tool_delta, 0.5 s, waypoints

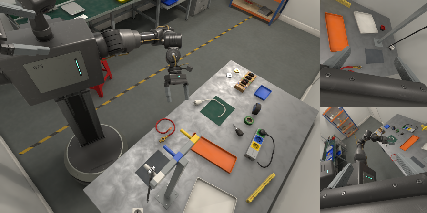R -290 311 445, 69 48 54, 47 27 -84, 110. L 150 746 602, 18 59 -79, -81 -36 -46, 110. Base. Camera 1087, 6 80 59, 100 -8 0

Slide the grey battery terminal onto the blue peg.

R502502503500500500500 L500497500500500500500 B540505648
